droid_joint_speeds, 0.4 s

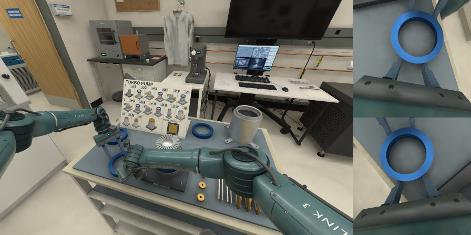R joints 74 -23 -105 59 -115 52 37, 410 274 27, 25 37 -89, 83 -56 0, 52. L joints 84 48 -116 51 -51 80 -131, 491 393 31, -24 -36 -90, -83 56 0, 52. Torso joints 462. Base. Head 11 34. Camera 116 17 548, 81 16 -57, 20 -98 0

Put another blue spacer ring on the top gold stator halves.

[0.15, 0.05, 0.11, 0.16, 0.06, 0.13, 0.04, 0.54, 0.18, 0.10, 0.01, 0.18, -0.06, 0.09, 0.13, 0.55, 0.000, 0.000, 0.000, 0.000, 0.00, 0.00]
